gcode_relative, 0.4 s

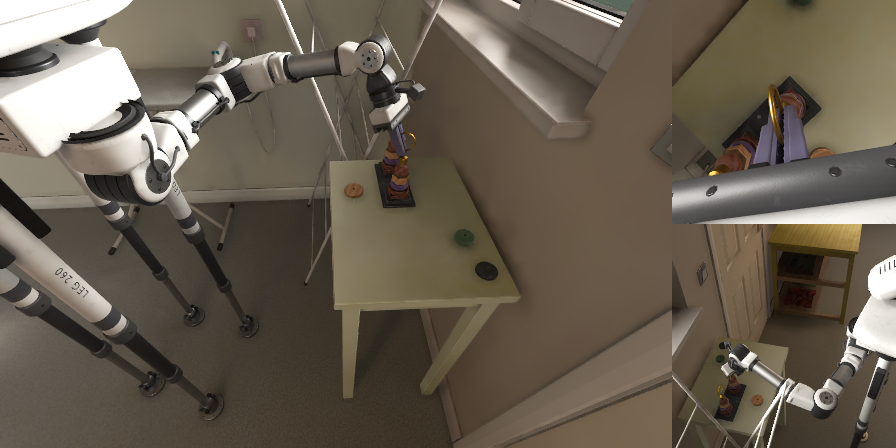R 696 338 157, 40 -12 -91, -28 -96 0, 3. Base. Camera 707 -333 580, -18 66 -73, 97 25 -2

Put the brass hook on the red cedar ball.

G91 G1 X-0.3 Y0.0 Z0.0 A0.1 B0.4 C0.0 S43.5
